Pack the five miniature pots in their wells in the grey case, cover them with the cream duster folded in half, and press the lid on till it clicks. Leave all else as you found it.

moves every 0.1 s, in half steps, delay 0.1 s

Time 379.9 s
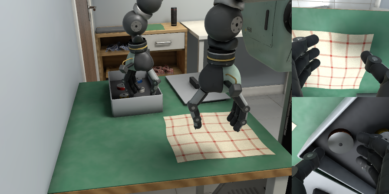C524 R493595476507599509417500556053t500464645i523534646m500535647r477534646e527487527 L538587399500600501400500494069t500544645i523457647m500457647r477457647e589503348

R518434495496570502500t500495500i500506501m500505500r500506501 L518534521
R531440489498572503500t500492500i500508500m500508500r500508500 L508526510
R548456481499574502500r500507500 L505514503
R562476473499574502500
R567490469499574502500
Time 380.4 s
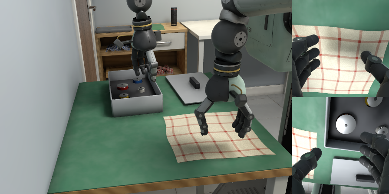C524 R499580473507600502470501595065t500458645i523541647m500541647r477541647e527483537 L543595404500600501400500494069t500544645i523457647m500457647r477457647e586506348

R566498471499572502500
R569500471501574503500 L501498503
R569500471501574503500
R569502471502574501500e494512480
R567506469502574501500e497510472
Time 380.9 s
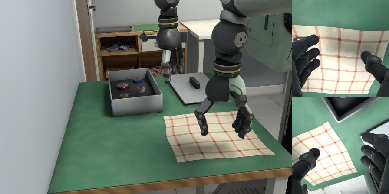C524 R517579465504600498539501592069t500456645i523543646m500543647r477543647e525487538 L543596404500600501400500494069t500544645i523457647m500457647r477457647e586506348

R566514471502572501500e499508464
R565522473502572501500e506502457
R557532475502574501500e501512453 Le502494501
R547542478502570501500e493530455
R536548485501562498500e489538462
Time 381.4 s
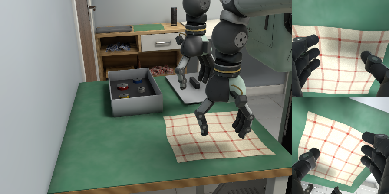C524 R534584456500600499589501546069t500456645i523543646m500543647r477543647e525489528 L543596404500600501400500494069t500544645i523457647m500457647r477457647e586505348

R520544494501548498500
R510534499502534501500
R504522500500520500500
R502510501500510500500
R501502503
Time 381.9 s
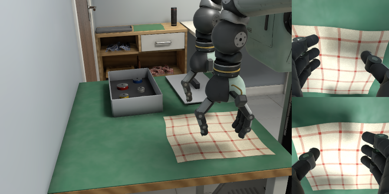C524 R539595454499600500600501507069t500456645i523543646m500543647r477543647e523497521 L543596404500600501400500494069t500544645i523457647m500457647r477457647e586505348

hold
hold
R503510502499498497500 L505510503
R506524502 L507524504499500497500
R509540501500500496500 L509540504499500494500
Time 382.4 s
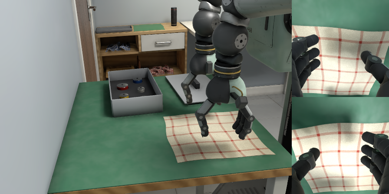C524 R540597454501600500600499507069t500456645i523543646m500543647r477543647e522498520 L543597404501600501400501494069t500544645i523457647m500457647r477457647e586505348

R510552499502500494500 L511550505499500494500
R509552501500500496500 L511550505499500494500
R508542503499500497500 L509542504
R505530503 L505528503
R503518502 L503518502
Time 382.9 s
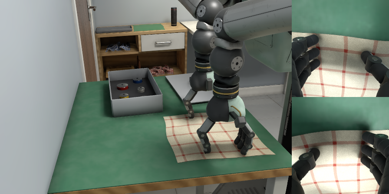C524 R541609454504600501600496506069t500456645i523543646m500543647r477543647e520507518 L545609405505600500400505494068t500544645i523457647m500457647r477457647e579509349

R503516502t500502500i500498500m500498500r500498500 L503518502t500498501i500502500m500502500r500502500
Rt500507501i500495500m500495500r500495500 L503516502t500494501i500505500m500505500r500505500
Rt500510501i500492500m500492500r500492500 Lt500491501i500508500m500508500r500508500
Rt500513501i500488500m500488500r500488500 Lt500487500i500512500m500512500r500512500
Rt500501501i500488500m500488500r500488500 Lt500499500m500512500
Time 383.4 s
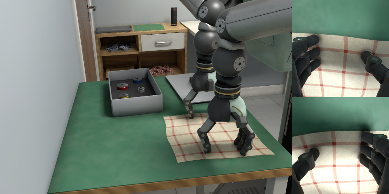C524 R542609454502600501600498506068t500455644i523541646m500541647r477541647e520507517 L545610405503600500400503494068t500544644i523458647m500458647r477458646e579510349

R502516501i500488500m500488500r500488500 Li500500499m500512500r500499500
Ri500488500m500488500r500488500 Lt500489499i500504499m500504499r500504499
Rt500501500i500488500m500500499r500487500 Lt500478498i500508499m500508499r500508499
Rt500501500i500488500r500500499 Lt500470495i500513498m500513498r500513498
Ri500487500
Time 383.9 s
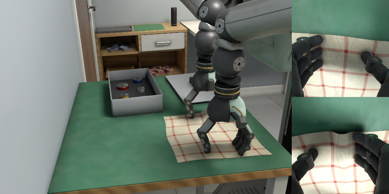C524 R542609454503600501600497506062t500453645i523528647m500533647r477532647e520507517 L545610405503600500400503494064t500544644i523464646m500462646r477462646e579510349

Rt500506501i500497499m500496500r500495499 Lt500472494i500511498m500515498r500512498
Rt500516499i500491497m500490499r500491498 Lt500475494i500509499m500516498r500510499
Rt500526497i500486496m500485498r500486498 Lt500480495i500509499m500517498r500510499
Rt500528495i500483495m500486497r500487497 Lt500486496i500508499m500517498r500510499
Rt500527495i500484497m500489498r500489498 Lt500491498i500508499m500516498r500509499
